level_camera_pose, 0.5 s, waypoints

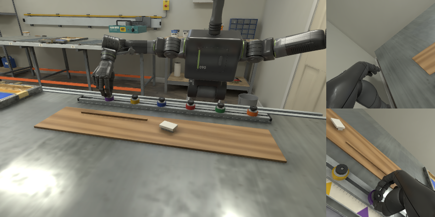R -234 291 776, 0 100 0, -16 0 -99, 21, tips 15 27 125, 24 63 126, 6 63 126, -10 40 66, -22 40 59. L 562 3 581, 0 100 0, 20 0 98, 96, tips 15 12 123, 21 -106 124, 4 -106 125, -13 -107 122, -28 -104 102. Base. Camera 337, 1 42 91, 100 -2 0
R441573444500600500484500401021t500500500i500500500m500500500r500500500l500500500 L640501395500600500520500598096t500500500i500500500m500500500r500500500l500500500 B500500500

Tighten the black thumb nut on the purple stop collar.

R442573444500600500439500421004t502515496i499493498m500494497r500500496l501500497
